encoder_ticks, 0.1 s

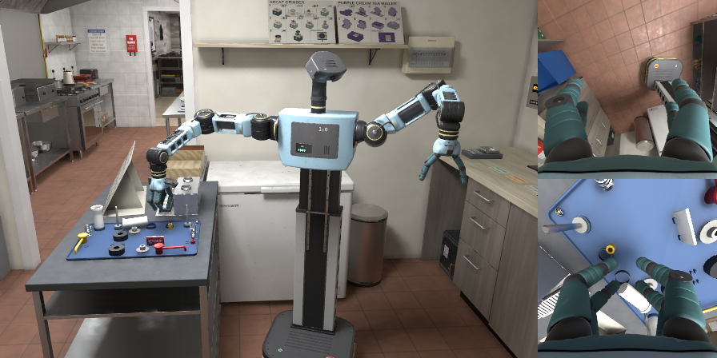R joints 79 102 -98 89 93 -71 -5, 310 -607 122, -1 0 -100, 99 -16 -1, 22, tips 19 -19 130, 19 19 131, -19 19 131, -19 -19 131. L joints 20 129 -20 106 -54 84 -90, 345 478 367, 0 0 -100, 0 -100 0, 112, tips 19 66 131, 19 -66 131, -19 -66 131, -19 66 131. Torso joints 831. Base. Camera 1867 301 820, -91 -26 -31, -27 96 1
2944,3212,929,3058,3107,1239,1994,22,19,-19,130,19,19,131,-19,19,131,-19,-19,131,2271,3512,1816,3250,1433,3005,1024,112,19,66,131,19,-66,131,-19,-66,131,-19,66,131,831,0,0,2048

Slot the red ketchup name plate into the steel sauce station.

2934,3064,934,2953,3115,1250,1838,22,19,-19,130,19,19,131,-19,19,131,-19,-19,131,2271,3512,1815,3250,1433,3006,1024,112,19,66,131,19,-66,131,-19,-66,131,-19,66,131,831,0,0,2048
